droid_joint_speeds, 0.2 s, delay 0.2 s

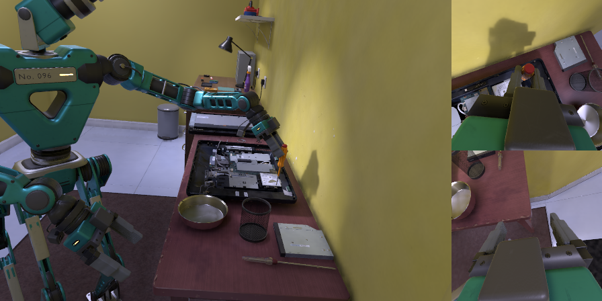R joints 83 30 -110 86 -111 20 -154, 582 -27 86, 48 57 -67, 72 -69 -6, 94. L joints 22 65 -8 84 55 -58 14, 548 561 168, 68 17 -71, 24 -97 0, 24. Torso joints 132. Camera 1057 -265 549, -63 68 -38, 71 70 8

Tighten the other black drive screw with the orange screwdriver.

[0.00, 0.00, 0.00, 0.01, -0.01, 0.00, 0.01, 0.00, 0.75, -0.73, -0.45, -0.33, -1.44, -1.28, 1.47, 1.00, 0.000]
